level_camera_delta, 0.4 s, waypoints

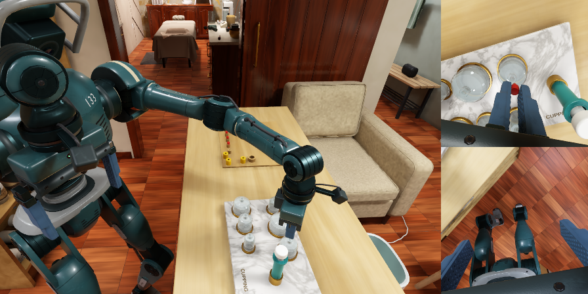R -215 306 286, 0 100 0, -48 0 -88, 110. L 175 522 398, 5 100 0, -42 2 -91, 10. Base. Camera 637, 0 57 82, 100 0 0

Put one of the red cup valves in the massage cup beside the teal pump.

L505509502500500500497 B500500500
